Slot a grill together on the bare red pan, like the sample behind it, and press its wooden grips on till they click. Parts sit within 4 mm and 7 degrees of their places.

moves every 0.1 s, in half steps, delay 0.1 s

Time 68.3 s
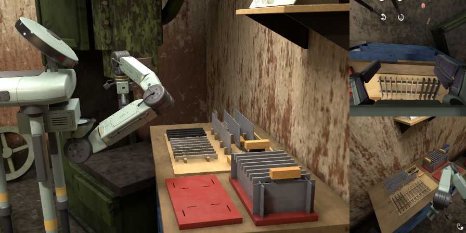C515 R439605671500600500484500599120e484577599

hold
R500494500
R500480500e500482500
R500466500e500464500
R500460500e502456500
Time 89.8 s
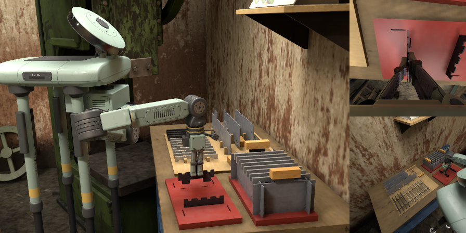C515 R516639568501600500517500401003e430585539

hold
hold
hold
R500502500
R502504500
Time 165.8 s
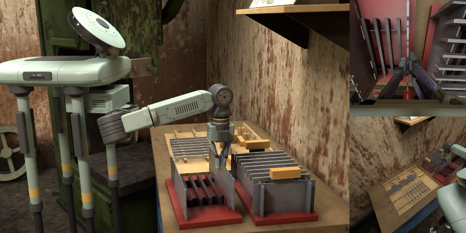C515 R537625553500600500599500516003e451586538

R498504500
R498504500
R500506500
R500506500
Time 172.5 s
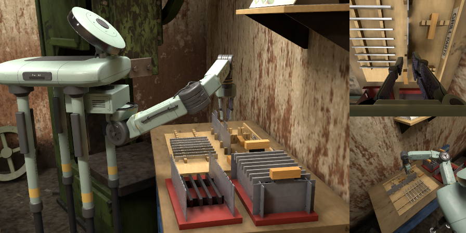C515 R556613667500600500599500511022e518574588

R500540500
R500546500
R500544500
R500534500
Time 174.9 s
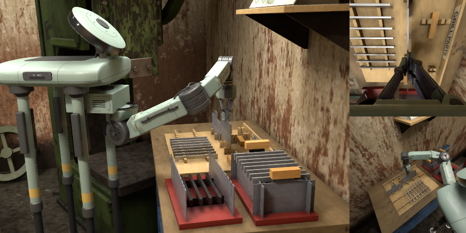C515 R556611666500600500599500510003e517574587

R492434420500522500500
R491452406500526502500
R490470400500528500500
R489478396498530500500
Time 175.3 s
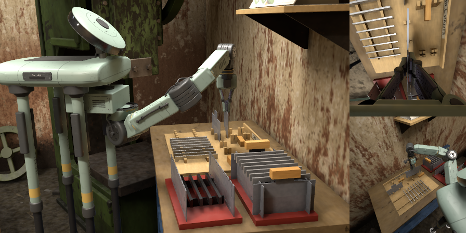C515 R554598646500600501600500490003e506568575

R490484392498530500500
R490486394500530500500
R490488392500532500500
R488486392500530502500
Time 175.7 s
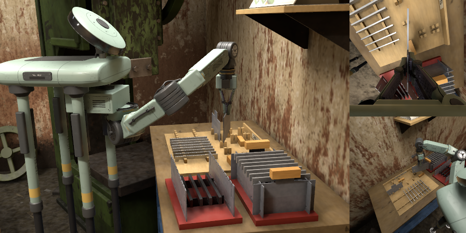C515 R553596625501600501596500471003e497568565

R487488394500530502500
R484490393498530500500
R483490395498530500500
R480490394498532500500
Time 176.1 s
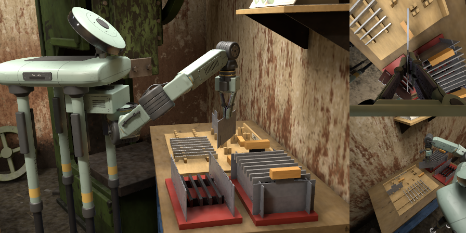C515 R550594603500600500587500450003e484570555

R479492396500530500500
R477494397500530500500
R474494393500532500500
R472496394500532500500
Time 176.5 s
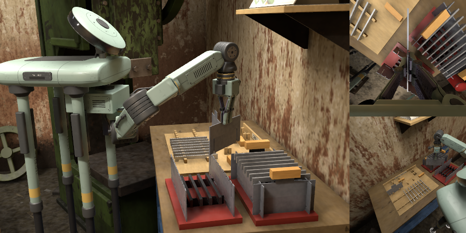C515 R545593580500600501573500432003e472571549

R471496396500530500500
R469498398498530500500
R467498399498530500500
R465500397500530500500
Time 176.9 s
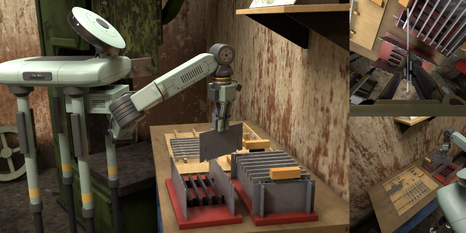C515 R539593558500600500556500417003e461573544

R465500399500530500500e456500494
R465500399498530500500e461494499
R466500401498530500500
R466504401500530500500
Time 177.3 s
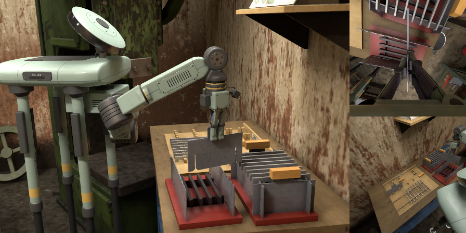C515 R531594536500600500536500407003e452574543

R471508414500526500500
R476510428498522500500
R483512451498514500500
R492512473500508500500
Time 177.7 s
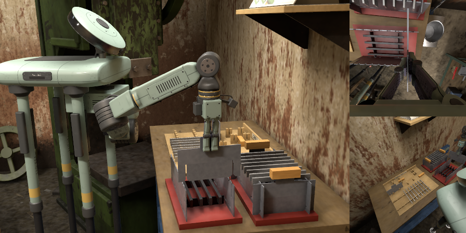C515 R525596517500600501517501401003e447576542

R498508490
hold
hold
hold
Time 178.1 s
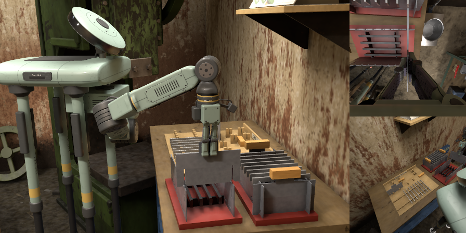C515 R524598516500600501516501401003e447576541

hold
hold
R500494502
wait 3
R498500502
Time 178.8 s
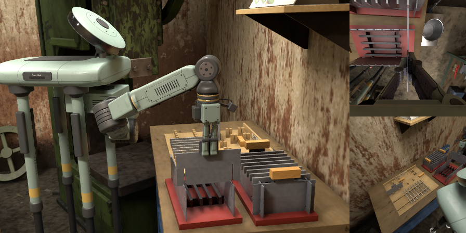C515 R524598516500600501516501401003e447576541

R498506502498502500500
R498512500
R500518500
R500524500
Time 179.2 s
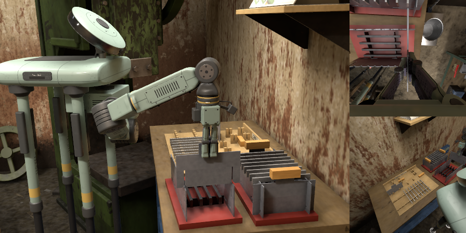C515 R524600517500600500515500401003e446577541

R500528500
R500530500e485504499
R500530500e484492503
R498528500e486498501
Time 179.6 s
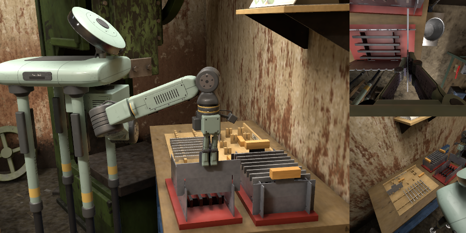C515 R524607516500600500515500401003e444579540

R498530500e489510496
R500532500e491514496
R500530500
R500528500
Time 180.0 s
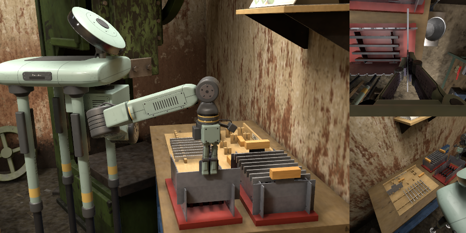C515 R524615516500600500515500401003e441581539

R498528500
R498530500
R500530500
R500524500
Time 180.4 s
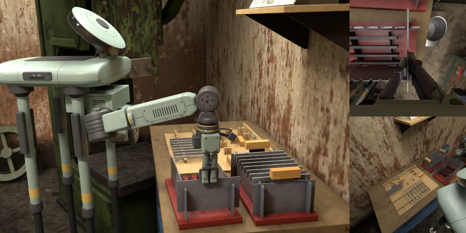C515 R524622516500600500515500401003e440585538

R500518500
R500510502
R500506502
R500504500
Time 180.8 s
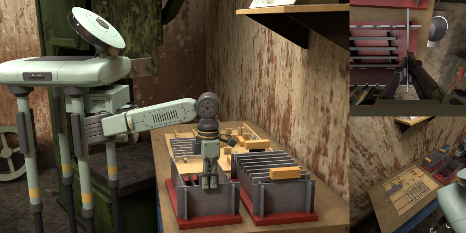C515 R524625516500600500515500401003e439586538

R500502500
hold
hold
R500498500500500500500
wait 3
R500496500
hold
hold
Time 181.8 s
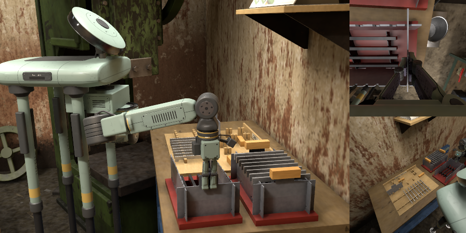C515 R524625516501600500515500401003e439586538

hold
R500500500500500500510
hold
hold
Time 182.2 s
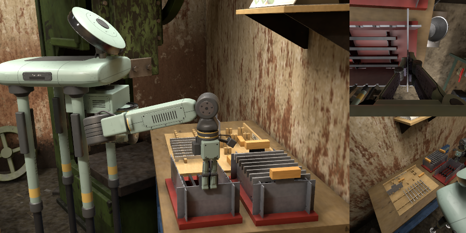C515 R524625516501600500515500401006e439586538

hold
R500498500
R500484502500500502500
R500462502
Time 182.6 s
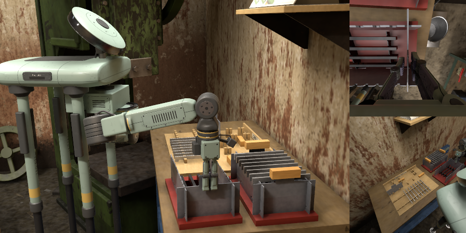C515 R524625516501600500515500401016e439586538

R500430502
R501408504500498500500
R503404524500494500500
R507418548500490500506e517470513
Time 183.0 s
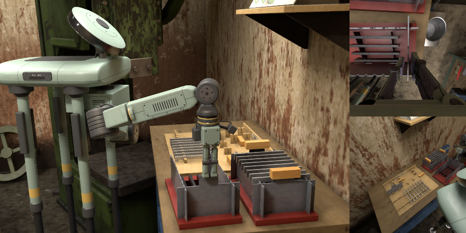C515 R524609517500600500516500401016e443577541

R511452575500484500500e510486506
R513478595500480500500e503492503
R514496608500478500500
R514502610500476502500
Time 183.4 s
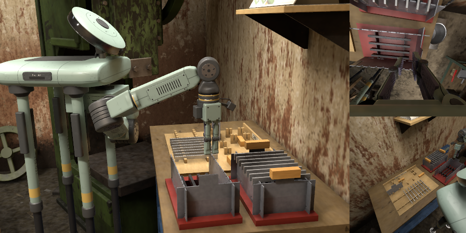C515 R526600531500600500526500403022e444575542

R514506608500476502500
R514508610502476500500
R514508610502476500500
R514508610502476500500
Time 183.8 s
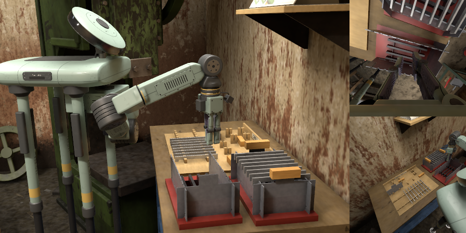C515 R529601555500600499543499410022e447574543

R515508611502476500500
R514508610502478500500
R514508610502476502500
R514508610502476502500
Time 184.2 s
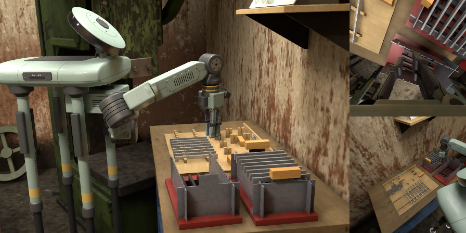C515 R532602581500600499559499419022e457571545

R517508611502476500500
R515508611502476500500
R514506608502478500500
R514508608500478500500e584508528
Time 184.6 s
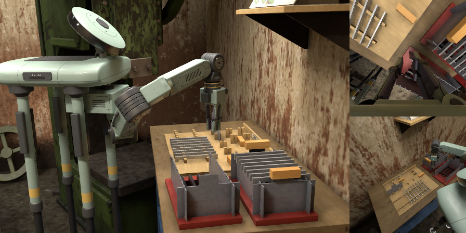C515 R535604601500600500571500430022e467569548

R516506607500476500500e589512533
R517508611502476500500
R514506608502478500500e585506549
R514506608502476500500e592516553
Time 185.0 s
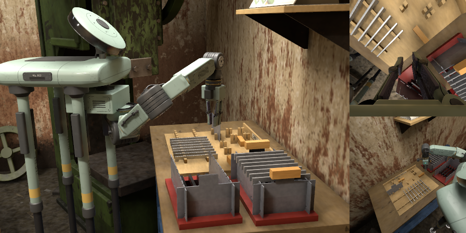C515 R538605625500600499582500443022e485568557

R516508607502476500500e581508562
R514508610502478500500e571496570
R514506608502478498500
R514506610502476498500e563498582
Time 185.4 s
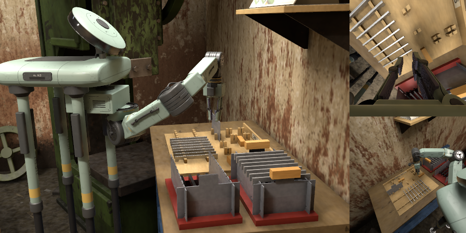C515 R542607651500600500592500460022e506569574

R515508605500476500500e571520587
R514508608500476500500e568524591
R514508610502478500500e552514593
R514506608502478498500
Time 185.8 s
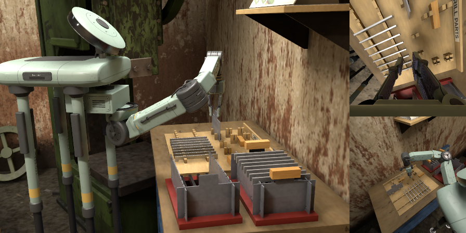C515 R544608671499600499597500475022e517572589

R513506606502476498500
R514506608502476498500
R514508608502476500500
R513506606502478500500
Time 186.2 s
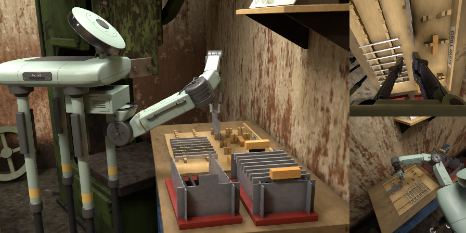C515 R547610694500600499600500492022e524573611

R513506602502478500500
R511506586502482498500
R509506559502486498500
R508504535502492498500
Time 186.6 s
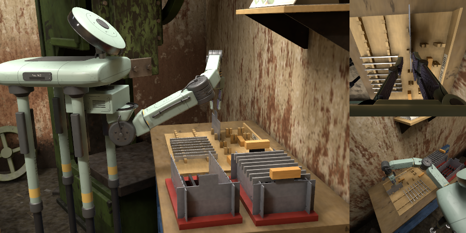C515 R549611716499600500600501507022e526575632

R505502513
R503500503
hold
hold
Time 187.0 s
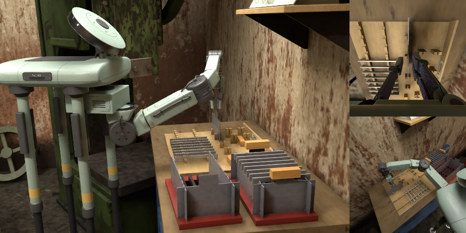C515 R550612720500600500599500511022e526576637

hold
R500500500
R500500498
hold
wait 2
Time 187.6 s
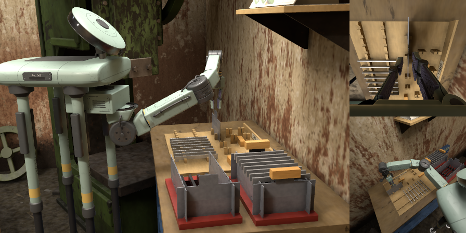C515 R550612720500600500599500511022e526576636

R500512500
R502524500
R502536500
R500542500
R500546500
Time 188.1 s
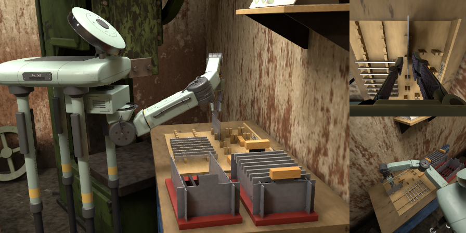C515 R550616720500600500599500511022e527577636

R500542500
R500534500
R500524500
hold
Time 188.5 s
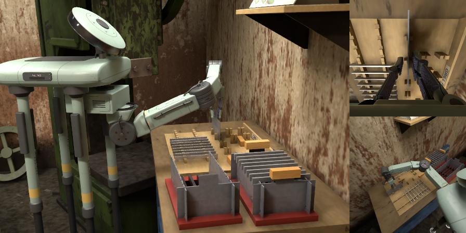C515 R550626720500600500599500511022e529582634

hold
hold
R500500500500500500478
hold
hold
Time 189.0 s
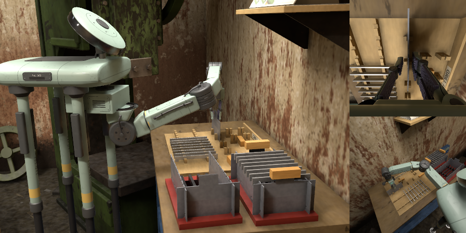C515 R550626720500600500599500511021e529582634

hold
hold
hold
hold
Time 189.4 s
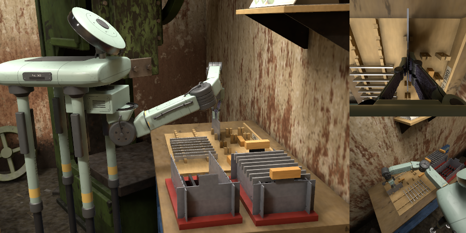C515 R550626720500600500599500511003e529582634

hold
hold
hold
hold
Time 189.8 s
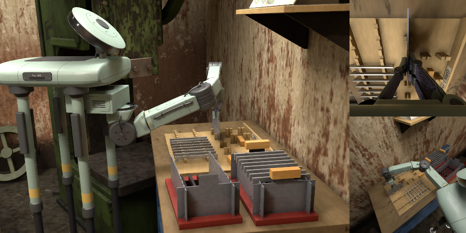C515 R550626720500600500599500511003e529582634

hold
R500484500
R500462500
R500428498
R496402491500502500500
R490404463500512500500
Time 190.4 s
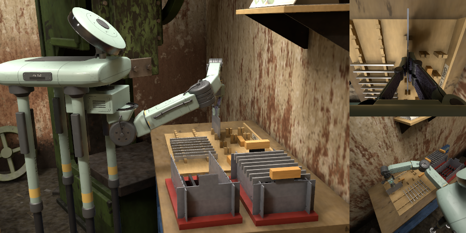C515 R551620720500600500599500510003e527579635

R483424434500520500500
R480450410500528500500
R478468400500532500500
R477482397500532500500
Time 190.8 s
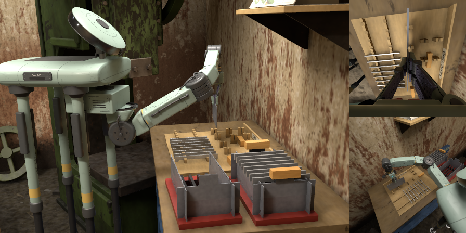C515 R547603705500600501600500494003e523569619

R476488393500532500500
R474492393498534502500
R474494395498534502500
R474494395498534502500
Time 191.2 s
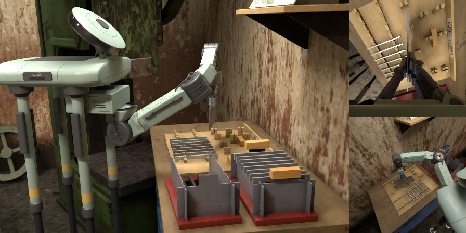C515 R542601683500600501596500471003e517567597

R474492393500534500500
R474490393500534500500
R472490394498532502500
R472488394498532502500
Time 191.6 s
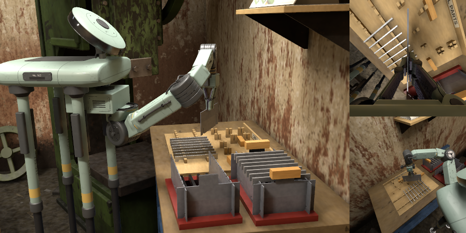C515 R537600663501600501587499451003e509566581

R472488395500534502500e437512420
R470486394500534500500
R471486396498532500500
R471484396498534500500
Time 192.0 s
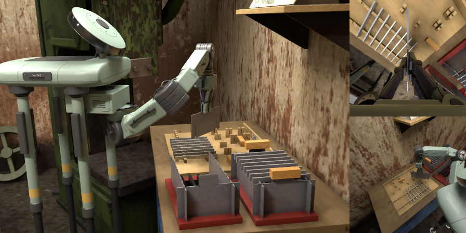C515 R531597641501600501573500431003e495568564

R468484394500534502500
R469482396500534502500
R468482394500534500500
R468482394500534500500
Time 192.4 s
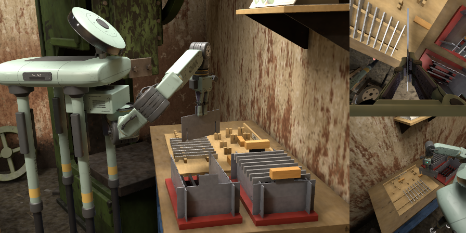C515 R525594620500600501554500416003e478571552

R467484397498532500500e405506468
R469490400498532500500e397494478
R470496402500532500500e400500483
R473506418500526500500e418504490
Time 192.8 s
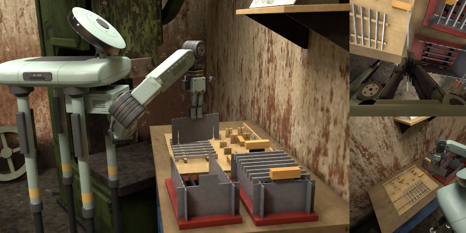C515 R518592598501600500532500405003e458572544

R479518433500522500500e427502496
R489524459500514500500e452502498
R494522483e479508497
R499512496e496504499
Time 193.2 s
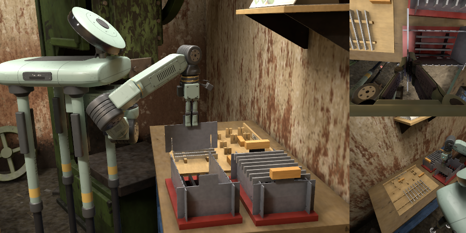C515 R513595583501600501516501401003e442574543

hold
hold
hold
R498502500498502500500
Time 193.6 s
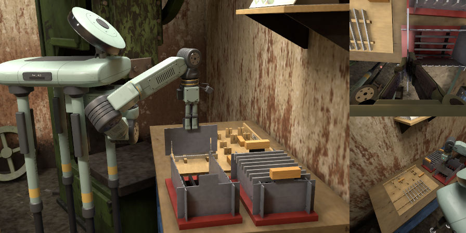C515 R513597583501600500516500401003e442575542

R498506500498504500500
R500512500
R500518500
R500524500
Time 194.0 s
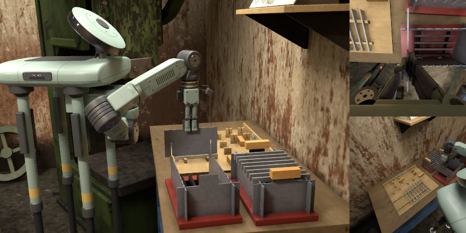C515 R513600583500600500515499401003e441575542

R500528500
R500530500
R500530500
R498530500
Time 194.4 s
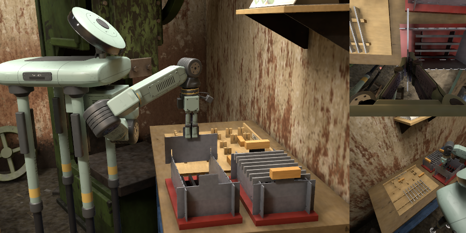C515 R513607583500600500515499401003e440578541

R498530500
R500530500
R500530500
R498530500e486500501
